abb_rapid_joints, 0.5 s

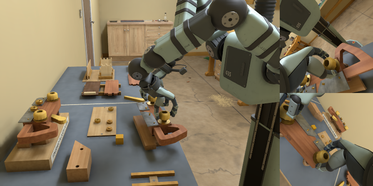R joints 154 8 31 141 31 17 16, 408 -124 977, 0 0 -100, 100 5 0, 49, tips 13 9 105, 20 70 106, 6 70 106, -9 34 55. L joints 129 -2 28 88 -6 -74 -136, 410 34 973, 1 0 -100, 97 24 1, 48, tips 13 -9 104, 20 -69 105, 5 -69 105, -9 -34 56. Torso joints 726. Base. Camera 675 746 1357, -22 -90 -37, -97 24 0
T_ROB_R: MoveAbsJ [153.5,8.5,31.2,141.3,31.5,17.5,16.1], vmax, fine, tool0;
T_ROB_R: g_MoveTo 48.6;
T_ROB_R: Set_thumb [12.6,8.6,104.8];
T_ROB_R: Set_index [19.6,70.0,105.5];
T_ROB_R: Set_middle [5.6,69.7,105.6];
T_ROB_R: Set_ring [-8.8,33.8,55.2];
T_ROB_L: MoveAbsJ [129.4,-1.8,28.3,87.8,-5.6,-74.3,-135.8], vmax, fine, tool0;
T_ROB_L: g_MoveTo 47.5;
T_ROB_L: Set_thumb [12.9,-9.0,104.3];
T_ROB_L: Set_index [19.9,-69.2,105.0];
T_ROB_L: Set_middle [5.3,-69.0,104.9];
T_ROB_L: Set_ring [-8.9,-33.7,55.6];
Set_torso [725.8];
Set_base [0.0,0.0,0.0];

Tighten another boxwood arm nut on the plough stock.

T_ROB_R: MoveAbsJ [148.9,35.8,23.0,133.1,11.3,-1.2,-60.8], vmax, fine, tool0;
T_ROB_R: g_MoveTo 48.7;
T_ROB_R: Set_thumb [12.7,8.3,104.8];
T_ROB_R: Set_index [19.5,70.7,105.5];
T_ROB_R: Set_middle [5.6,69.6,105.6];
T_ROB_R: Set_ring [-8.8,34.1,54.3];
T_ROB_L: MoveAbsJ [130.8,19.2,36.3,106.1,3.0,-42.6,-101.2], vmax, fine, tool0;
T_ROB_L: Set_thumb [12.8,-9.2,104.3];
T_ROB_L: Set_index [19.9,-68.7,105.0];
T_ROB_L: Set_middle [5.2,-68.7,104.9];
T_ROB_L: Set_ring [-8.9,-33.7,54.8];
Set_base [0.0,-0.1,0.0];
